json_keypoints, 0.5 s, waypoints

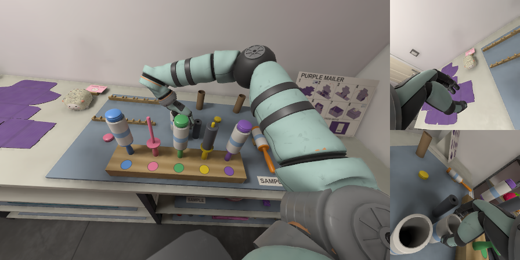R 516 -218 921, 0 0 -100, -71 -71 0, 44, tips 13 11 105, 18 68 106, 4 67 106. L 615 274 1097, 2 0 -100, -100 1 -2, 27, tips 13 -19 104, 18 -59 105, 3 -59 105. Base. Head -29 37. Camera 173 -42 1304, 56 -39 -73, -48 -87 10
{"right": {"points": [515.7, -217.7, 1040.7, 538.6, -195.5, 920.8, 493.6, -240.5, 920.7], "thumb": [12.7, 11.2, 104.7], "index": [17.7, 67.7, 105.7], "middle": [3.8, 67.2, 105.7]}, "left": {"points": [612.6, 273.4, 1216.8, 591.6, 274.0, 1096.3, 638.9, 273.3, 1097.3], "thumb": [13.1, -19.2, 104.4], "index": [17.6, -59.1, 105.1], "middle": [3.2, -59.3, 104.9]}, "base": [0.0, 0.0, 0.000], "head": [-0.515, 0.646]}

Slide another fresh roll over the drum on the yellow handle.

{"right": {"points": [515.9, -217.5, 1057.5, 532.5, -201.6, 937.5, 500.0, -234.1, 937.5], "thumb": [12.7, 16.2, 103.7], "index": [17.7, 64.4, 104.7], "middle": [3.8, 63.6, 105.2]}, "left": {"points": [612.9, 273.1, 1216.6, 591.7, 273.7, 1096.1, 639.3, 273.0, 1097.2], "thumb": [13.2, -18.7, 104.5], "index": [17.6, -59.5, 105.2], "middle": [3.3, -58.7, 105.1]}}
